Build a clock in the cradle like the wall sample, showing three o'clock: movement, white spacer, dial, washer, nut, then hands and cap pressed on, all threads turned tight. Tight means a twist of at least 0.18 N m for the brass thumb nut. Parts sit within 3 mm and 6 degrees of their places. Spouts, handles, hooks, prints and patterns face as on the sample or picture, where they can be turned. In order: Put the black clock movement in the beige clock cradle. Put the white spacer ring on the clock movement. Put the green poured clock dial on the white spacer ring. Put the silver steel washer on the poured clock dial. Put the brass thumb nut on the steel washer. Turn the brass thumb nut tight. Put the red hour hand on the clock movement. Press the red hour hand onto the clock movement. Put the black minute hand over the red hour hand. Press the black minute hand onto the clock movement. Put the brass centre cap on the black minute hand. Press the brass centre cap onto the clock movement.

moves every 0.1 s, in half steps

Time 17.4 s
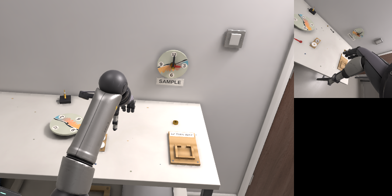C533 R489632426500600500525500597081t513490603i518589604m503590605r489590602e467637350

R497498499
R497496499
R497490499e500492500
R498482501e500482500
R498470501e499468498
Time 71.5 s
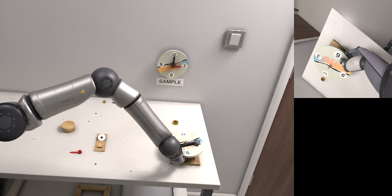C533 R547688456531522593507596474000t518550595i521564606m505562606r492534555e476605432

R500502497
R500502500
R500502503
R497508503
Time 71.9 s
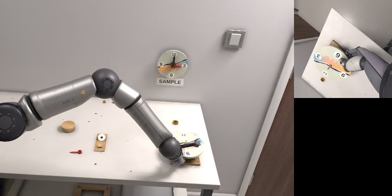C533 R547689456531522593507596474000t518550595i521564606m505562606r492534555e476606432

R497514500
R496520498
R497522497
R497518500
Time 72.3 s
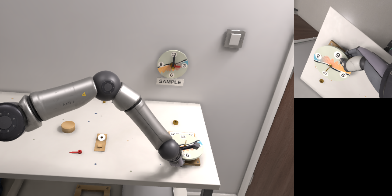C533 R547692456531522592507596474000t518550595i521564606m505562606r492534555e477607431

hold
hold
hold
hold
Rt498493504i500499500m500499500
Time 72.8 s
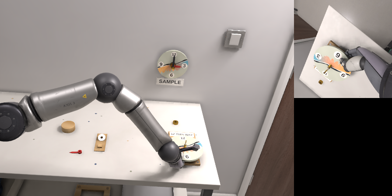C533 R547693456531522593507596474000t518550595i521564606m505562606r492534555e477608430

Rt498485505i500499500m500499500
Rt499486504i500499500m500499500
Rt500487502
Rt499488502i500501500m500501500
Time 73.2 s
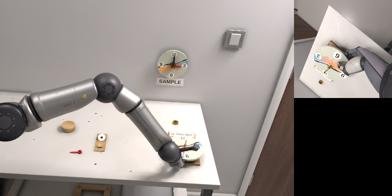C533 R547693456531522593507596474014t516536600i521564606m505562606r492534555e477608430

Rt499494501
Rt499498501
hold
hold
R496502496t500501500i500499500
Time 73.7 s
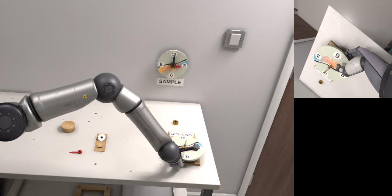C533 R547693456531522593507596474021t515530601i521565606m505563606r492534555e477608430

R495504489
R491504473
R485500459
R481498446t499499501
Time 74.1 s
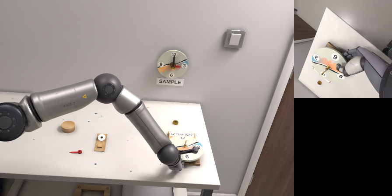C533 R546694453531522593507596474020t515531601i521564606m505563606r492534555e477609430

R481490443t498495502
R483466450t498494503
R487438463t499494502e486462508
R483414480t499496501
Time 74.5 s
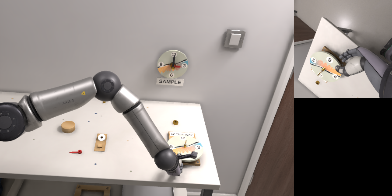C533 R544691445531522593507596474026t513525604i521564606m505563606r492534555e476606431

R477406494499502501500
R466420508496510510500t499498501
R453442517492520521500
R440464527489528529500t500499500
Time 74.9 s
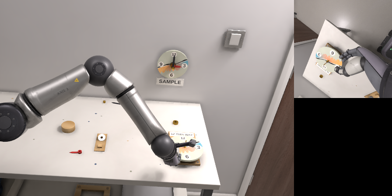C533 R540678444534525591502596472029t513522605i521564606m505563606r492534555e470596436

R431480533488532534500
R426490538485534534500
R420496541485534534500
R416498545482536534500
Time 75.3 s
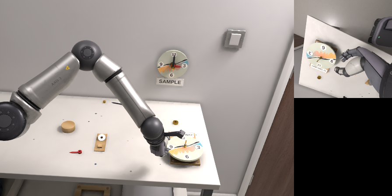C533 R529676450544539581479592467029t513522604i521564606m505563606r492534555e460588443

R413498545482536534500
R411498546481536532500e420478549
R411500546481534532500
R411502546484532535500
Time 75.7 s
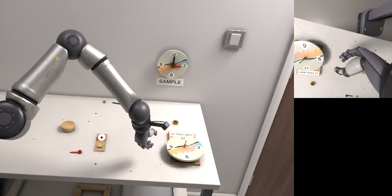C533 R516676456550554568457583465029t513522604i521564606m505563606r492534555e447584451

R413502545485532536500
R414504544486532541500
R417504544488530542500
R419506542491528542500
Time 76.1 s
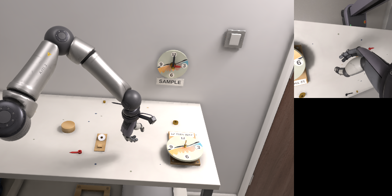C533 R502677463547569554435569468029t513522604i521564606m505563606r492534555e437585457

R419510542492526544500
R420512541493526545500
R421512539496524545500
R423514541496524545500
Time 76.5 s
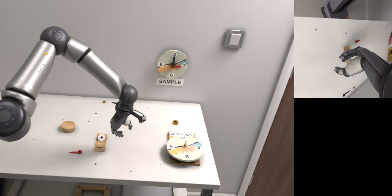C533 R490680470536581545417550477029t513522604i521564606m505563606r492534555e434586460

R424516539498522547500
R424520539500520547500
R426522538505518548500
R427524537506518547500
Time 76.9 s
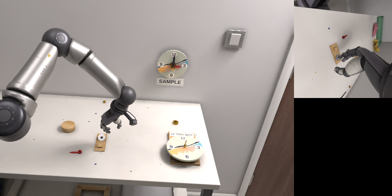C533 R477683476520589542405527487029t513522604i521564606m505563606r492534555e435588460

R430526534506516547500
R439532528506514541500
R451540524505512534500
R467546515
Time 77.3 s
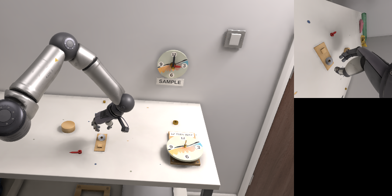C533 R467688481502590543400505496029t513522604i521564606m505563606r492534555e441591460

R483544508
R491530503
R497516500
hold
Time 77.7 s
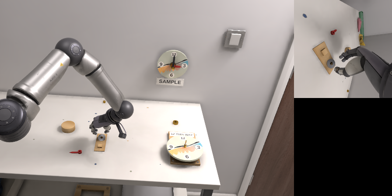C533 R465694482499590544400500497029t513522604i521564606m505563606r492534555e444595461

hold
hold
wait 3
R497502500t500494500i499499499m500500499
R497508500t500490500i499503499m500504499
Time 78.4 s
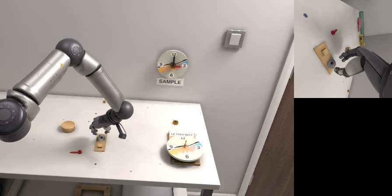C533 R465695482499590544400500497031t513519604i520563606m505563606r492534555e444596461

R497512503t500491500
R498514504
R498514504m500502500
R498514504
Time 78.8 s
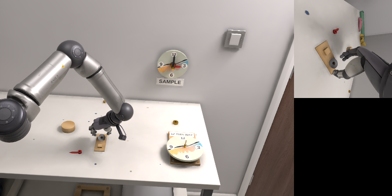C533 R465697483499590544400500497042t513512604i520567605m505567605r492534555e445597461

R499518501e514512497
R499524501500502500500
R499526501
R499522501
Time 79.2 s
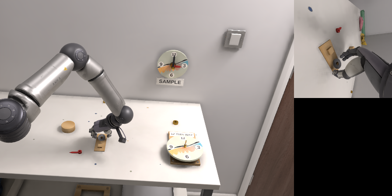C533 R465701484499590544400500498043t513512604i520567605m505567605r492534555e447599461

R497514500
hold
R499502499
hold
hold
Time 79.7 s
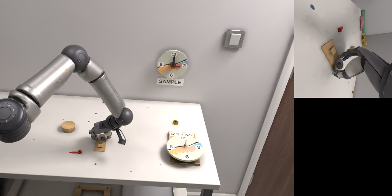C533 R465703484499590544400500498043t513512604i520567605m505567605r492534555e447601461

hold
Rt500505500i500495500m500495500
hold
Rt500505500i500495500m500495500
Rt500504500i500494500m500494500
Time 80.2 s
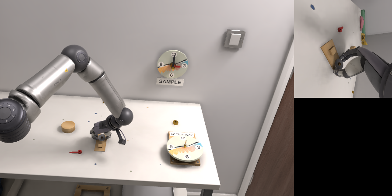C533 R465703484499590544400500498033t513517604i520562606m505562605r492534555e447601461

Rt500504500i500494500m500495500
Rt500504500i500494500m500494500
Rt500499500i500500499m500494500
Rm500494500
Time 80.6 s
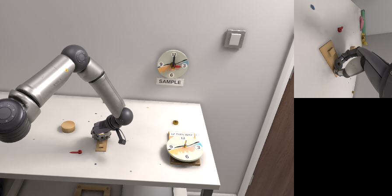C533 R465702484499590544400500498028t513517605i520559605m505556606r492534555e447601461

Rt500505499i500496499m500499499
Rt501512498i500493499m500499498r500500498
Rt500510499i500495500
Rt500507499r500500497
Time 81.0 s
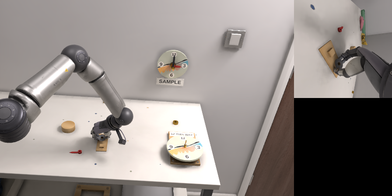C533 R465703484499590544400500498026t512519605i520558606m505557605r492534553e447601461

Rt500507499i499495499m500497499
Rt501508498m500496499r500500498
Ri499494499r500500498
Rt501509498r500500498
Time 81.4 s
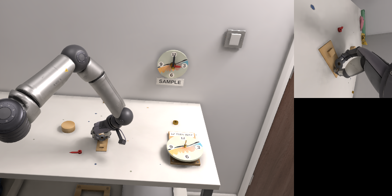C533 R465702484499590544400500498026t512519604i520557606m506556605r492534551e447601461

Rr500500498
Rr500500498
Rt501510498r500501498
R497492500
R497482500497500500500t502510498i499494498r500501499
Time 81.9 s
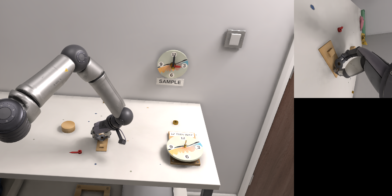C533 R465702484499590544400500498026t512519604i520558606m506556605r492535548e447601461

R497466500489500500500
R499448501477500500500t502511498r500501499
R497434503466500499500t501511498m500496499
R498426504460500499500i499493499
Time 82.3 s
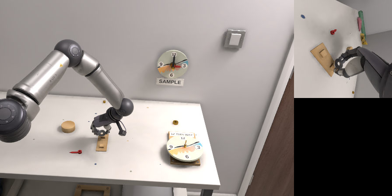C533 R465695484499595533400500498025t513519604i520558605m506556605r492536547e442597462

R497422506456500498500
R500422506455500499500t500509499i499493499m500497499
R498428504458500499500t500507498m500499499
R498438504463500499500
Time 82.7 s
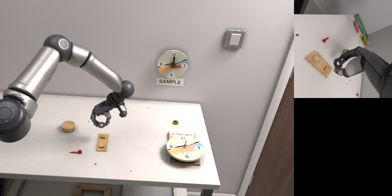C533 R465683484500600510400500498024t513519604i520557606m506555605r492536547e434594464

R497452503473500498500t501507498i499494498
R499470501483500500500
R499486499
hold
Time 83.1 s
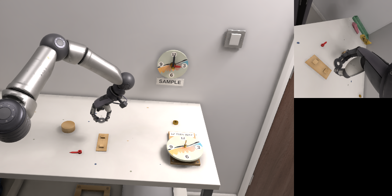C533 R465678484500600500400500498024t513519604i520557605m506555604r492536547e431594465

hold
hold
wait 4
B500497500
Rm500500501 B500487500
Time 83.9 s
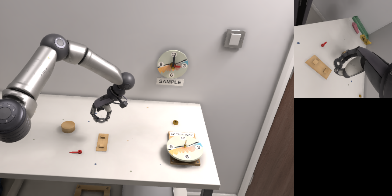C533 R465678484500600500400500498024t513519604i520557605m506555604r492536547e431594465

B500472500
B500457499
R508504500 B500447499
B500440499
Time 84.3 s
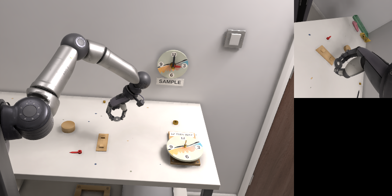C533 R484679488500600500400500498024t513519604i520557605m506555606r492536547e447594469

B500438499
B500439499
B500444499
B500453499
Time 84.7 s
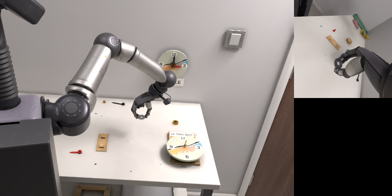C533 R508679494500600500400500498024t513519604i520557605m506555606r492536547e472594475

B500465500
B500480500
hold
hold
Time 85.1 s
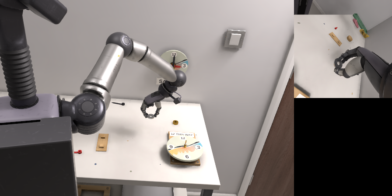C533 R515679496500600500400500499024t513519604i520557605m506555606r492536547e481594478

hold
hold
hold
hold
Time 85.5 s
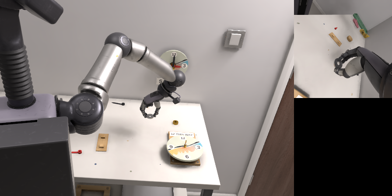C533 R515679496500600500400500498024t513519604i520557605m506555606r492536547e481594478

hold
hold
R511498489500506500500t502507499m500498499
R530498476500514500500
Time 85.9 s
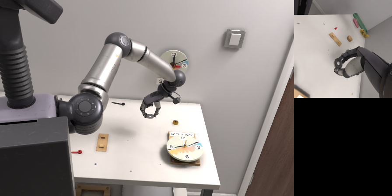C533 R516679496500600500400500500024t513519604i520557605m506555605r492536547e481594478

R559498454500526500500
R584496435500536500500
R603496420500544500500
R612496414500548500500
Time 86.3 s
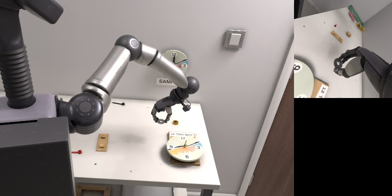C533 R529678486500600500402500519024t514519604i520557605m506555605r492536547e490595475

R614498411500550500500
R613500413501548499500
R602504418500544497500
R586510431500538497500
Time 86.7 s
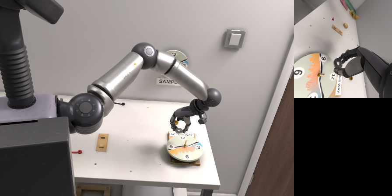C533 R547679473500600500410500544024t514519604i520557605m506555605r492536547e504598468

R556522454499526499500
R530530476
R510524490
hold
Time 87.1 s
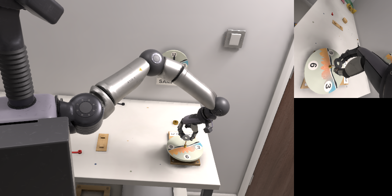C533 R552683468500600499414500551024t514519604i520557605m506555605r492536547e510602464

R499504499
hold
Rt500507499m499500500
hold
hold
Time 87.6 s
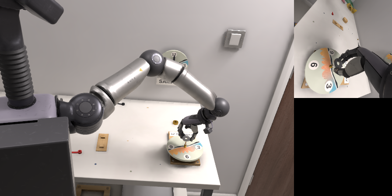C533 R552683468500600499414500551024t513519604i520557605m505555605r492536547e511602464

hold
R497498500
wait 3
R500504503500500503500
R501512504499500504500
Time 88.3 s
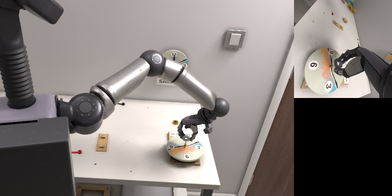C533 R552683469499600499414500551024t513519604i520557605m505555605r492536547e511603464

R501524504
R501534501
R499534501e517516489
R499532499
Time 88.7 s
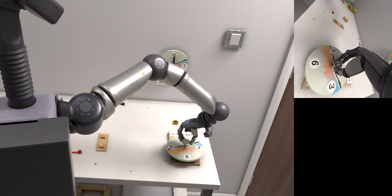C533 R553689469498600499414499551024t513519604i520557605m505555605r492536547e513606463

R497526497
R497522500
R497518500500500500500
R497516500
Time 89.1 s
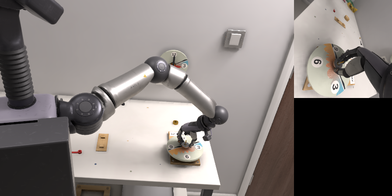C533 R553692469498600499414499551024t513519604i520557605m505555605r492536547e514607462

hold
hold
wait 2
Rt500505499i499495499m501499500
Rt500502500i500498500m501500500
